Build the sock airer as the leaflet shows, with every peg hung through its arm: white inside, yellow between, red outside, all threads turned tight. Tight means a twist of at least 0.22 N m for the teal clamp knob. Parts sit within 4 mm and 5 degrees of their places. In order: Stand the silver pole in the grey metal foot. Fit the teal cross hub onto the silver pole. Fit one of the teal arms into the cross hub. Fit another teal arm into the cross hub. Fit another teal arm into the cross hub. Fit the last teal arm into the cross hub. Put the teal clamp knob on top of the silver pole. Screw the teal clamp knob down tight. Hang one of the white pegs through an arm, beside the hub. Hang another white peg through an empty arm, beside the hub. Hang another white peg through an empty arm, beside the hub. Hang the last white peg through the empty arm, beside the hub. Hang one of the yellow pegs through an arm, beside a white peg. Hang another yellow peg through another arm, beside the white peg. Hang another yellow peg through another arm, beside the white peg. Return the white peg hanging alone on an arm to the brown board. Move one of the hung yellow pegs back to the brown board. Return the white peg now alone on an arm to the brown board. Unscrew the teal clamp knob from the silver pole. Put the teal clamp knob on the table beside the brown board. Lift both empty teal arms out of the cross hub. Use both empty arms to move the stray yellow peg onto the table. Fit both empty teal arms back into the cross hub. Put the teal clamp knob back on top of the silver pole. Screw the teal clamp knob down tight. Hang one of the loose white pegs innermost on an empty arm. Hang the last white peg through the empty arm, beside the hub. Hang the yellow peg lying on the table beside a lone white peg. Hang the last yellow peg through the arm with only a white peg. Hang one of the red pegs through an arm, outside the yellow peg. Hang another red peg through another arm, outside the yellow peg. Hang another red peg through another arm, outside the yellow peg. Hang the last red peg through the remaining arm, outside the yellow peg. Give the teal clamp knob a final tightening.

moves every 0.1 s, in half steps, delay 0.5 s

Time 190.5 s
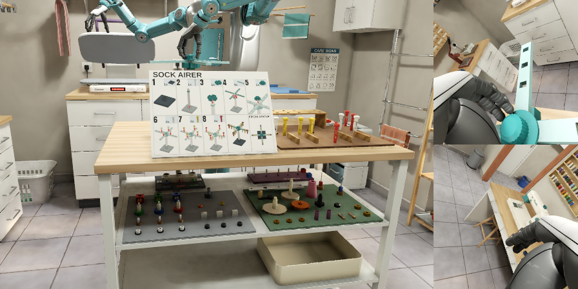C516 R335477729500600500441500419096t515488623i521606624m504606625e385476786 L470506615501600500590499457048t516485624i524422625m506422625e558437612

L501500502502458499500e501498502
L500500500500458500500e509524489
L499500498500456500500e513538484
L499498498500448500500e508546480
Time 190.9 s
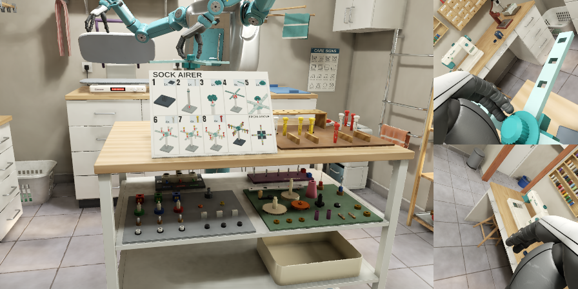C516 R335477729500600500441500419096t515488623i521606624m504606625e385476786 L470506615500600500600500497048t516485624i524422625m506422625e557423616

L500500500500426500500e487552477
L499500498498408501500t500495500i500503500m500504500
L499500498498408501500i500504500m500505500
L498500501500422500500t500495500m500505500
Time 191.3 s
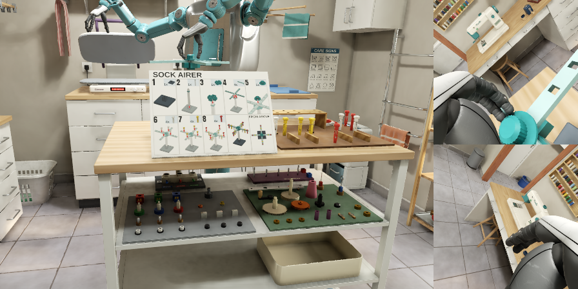C516 R335477729500600500441500419096t515488623i521606624m504606625e385476786 L471506616500600501596499527048t516485624i524422625m506422625e556421618

L498500501500440500500t499496500i500504500m500505500
L500500500499458498500t499496500i500504500m500505500e454490507
L501500502499478498500m500505500
L500500500t500496500i500503500m500505500
